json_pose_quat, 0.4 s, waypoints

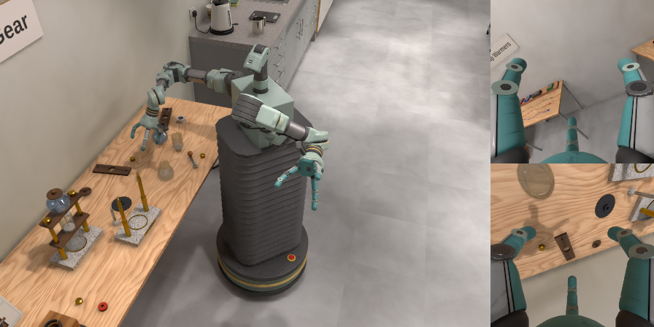R 515 -268 217, 41 6 -91, 90 14 41, 120, tips 0 -68 147, 58 34 147, -58 34 147. L 202 626 545, 69 72 -7, 72 -69 0, 142, tips 0 82 147, 71 -41 147, -71 -41 147. Base. Camera 777 1409 1500, -32 -68 -66, -90 44 -1
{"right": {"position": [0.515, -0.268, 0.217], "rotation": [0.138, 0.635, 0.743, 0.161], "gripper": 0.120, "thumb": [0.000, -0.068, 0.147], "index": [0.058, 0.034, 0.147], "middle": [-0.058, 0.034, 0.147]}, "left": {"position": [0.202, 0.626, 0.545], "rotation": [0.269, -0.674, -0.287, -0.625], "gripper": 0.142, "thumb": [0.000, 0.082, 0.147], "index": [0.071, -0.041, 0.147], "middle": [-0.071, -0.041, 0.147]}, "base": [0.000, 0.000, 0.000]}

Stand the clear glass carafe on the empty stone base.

{"right": {"position": [0.437, -0.236, 0.156], "rotation": [0.113, 0.581, 0.791, 0.154], "gripper": 0.100, "thumb": [0.000, -0.058, 0.147], "index": [0.049, 0.029, 0.147], "middle": [-0.049, 0.029, 0.147]}, "left": {"position": [0.202, 0.625, 0.545], "rotation": [0.269, -0.674, -0.288, -0.626]}, "base": [0.000, 0.000, 0.001]}
